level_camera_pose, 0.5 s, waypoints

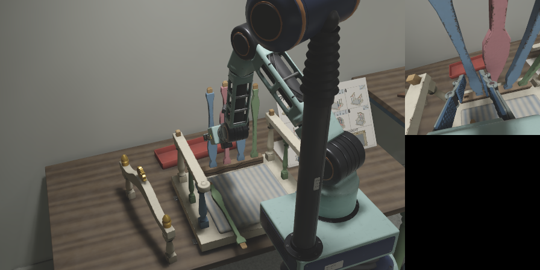R -8 981 1445, -25 58 77, 95 -1 32, 38. Base. Camera 1169, -3 56 83, 100 5 0
R498745611475558577595499532038 B500500500

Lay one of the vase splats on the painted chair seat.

R498745611474558578595499532000
